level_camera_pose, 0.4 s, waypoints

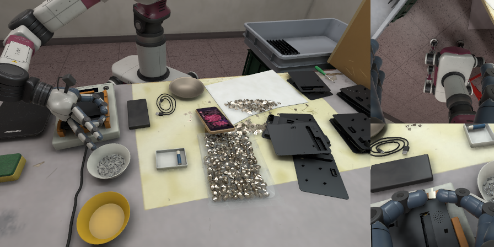R -216 421 434, 85 53 9, 10 2 -100, 10, tips 0 -15 129, 23 101 131, 0 13 131, -23 102 129. L 337 166 992, 0 100 0, -57 0 -82, 126, tips 0 76 145, 23 -74 147, 0 -74 147, -23 -74 147. Camera 489, 3 72 70, 100 -4 0
R446605359585553509510502400010t500500500i500500500m500500500r500500500 L584541498500600500443500418126t500500500i500500500m500500500r500500500

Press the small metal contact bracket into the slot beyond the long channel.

R446606358585552509507505400010i500502498m500500501
